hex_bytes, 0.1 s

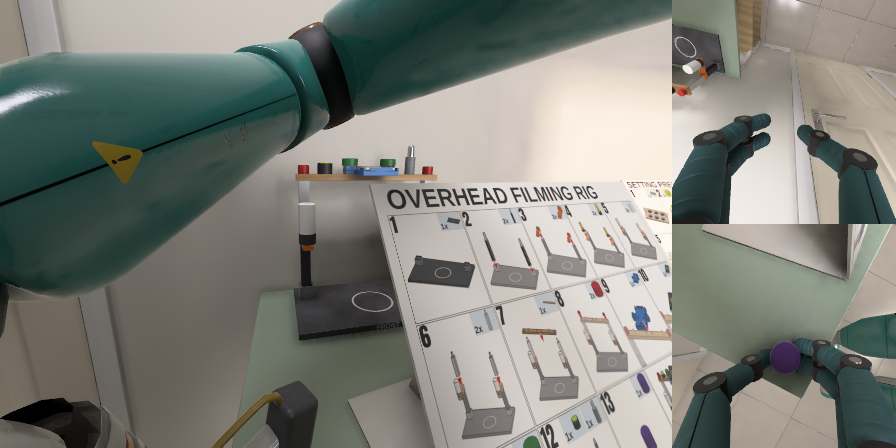R -40 245 79, 27 94 21, 68 -3 -74, 22, tips 0 -20 145, 12 19 146, -12 19 146. L -336 -262 236, -15 91 40, -93 0 -36, 28, tips 0 23 145, 12 -22 147, -12 -22 147. Base. Head -46 11. Camera 270, 0 18 98, 100 0 0

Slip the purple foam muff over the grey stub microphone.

85C7DA77C8098027E6F4C8008117F58008008008007F27F8800800800800800800C74800800800800800800800800800800800800800800
